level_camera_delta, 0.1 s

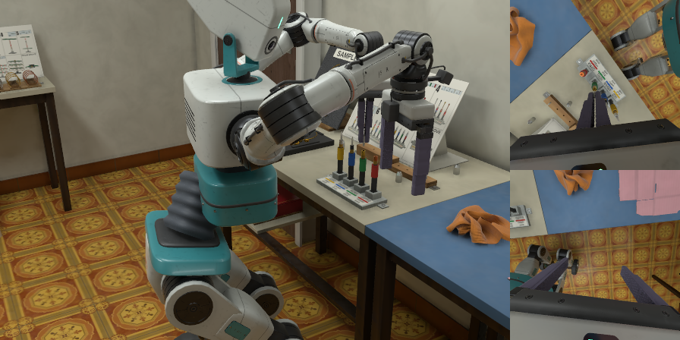R 288 475 1092, 0 100 0, 25 0 -97, 128. L 290 548 1529, 0 100 0, -100 0 2, 4. Base. Camera 718, -1 39 92, 100 2 0

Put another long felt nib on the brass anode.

R500500500 L500512495500500500496 B500500500
